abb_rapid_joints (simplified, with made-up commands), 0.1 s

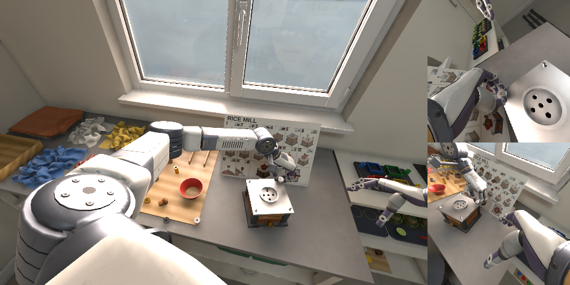R joints 54 21 -39 59 82 -78 -26, 632 -101 223, -34 26 -90, 61 79 0, 96, tips 15 -12 123, 21 106 124, 4 106 125, -13 107 122, -28 104 102. L joints 57 39 -74 78 75 -43 -15, 620 156 129, 0 0 -100, -66 75 0, 15, tips 18 -33 124, 25 -65 125, 5 -61 124, -10 -41 57, -22 -41 51. Torso joints 888. Base. Camera 111 57 754, 53 49 -69, 68 -74 0
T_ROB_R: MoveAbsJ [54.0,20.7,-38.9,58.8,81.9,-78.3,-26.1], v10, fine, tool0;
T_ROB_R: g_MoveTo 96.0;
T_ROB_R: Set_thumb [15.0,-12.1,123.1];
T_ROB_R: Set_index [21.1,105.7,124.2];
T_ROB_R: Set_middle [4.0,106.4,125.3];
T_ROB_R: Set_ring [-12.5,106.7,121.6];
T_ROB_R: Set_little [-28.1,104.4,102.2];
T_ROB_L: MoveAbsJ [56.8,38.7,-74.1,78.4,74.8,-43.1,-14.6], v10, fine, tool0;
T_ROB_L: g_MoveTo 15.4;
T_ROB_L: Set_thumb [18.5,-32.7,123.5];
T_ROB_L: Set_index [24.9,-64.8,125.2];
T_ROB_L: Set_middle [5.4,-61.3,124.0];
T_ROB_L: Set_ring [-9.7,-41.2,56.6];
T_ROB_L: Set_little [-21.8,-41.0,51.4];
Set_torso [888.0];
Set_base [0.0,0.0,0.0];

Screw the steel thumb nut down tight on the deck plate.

T_ROB_R: MoveAbsJ [53.9,20.9,-38.8,58.9,82.0,-78.3,-26.1], v10, fine, tool0;
T_ROB_R: Set_thumb [14.9,-12.0,123.1];
T_ROB_R: Set_index [21.1,105.6,124.3];
T_ROB_R: Set_ring [-12.6,106.7,121.6];
T_ROB_R: Set_little [-28.2,104.3,102.2];
T_ROB_L: MoveAbsJ [56.9,38.5,-74.2,78.5,75.3,-43.4,-15.2], v30, fine, tool0;
T_ROB_L: g_MoveTo 0.9;
T_ROB_L: Set_thumb [12.3,-54.1,115.1];
T_ROB_L: Set_index [21.8,-51.6,120.7];
T_ROB_L: Set_middle [6.1,-54.2,121.0];
T_ROB_L: Set_ring [-9.8,-42.1,56.1];
T_ROB_L: Set_little [-21.8,-41.9,50.4];
Set_base [0.0,-0.1,0.0];
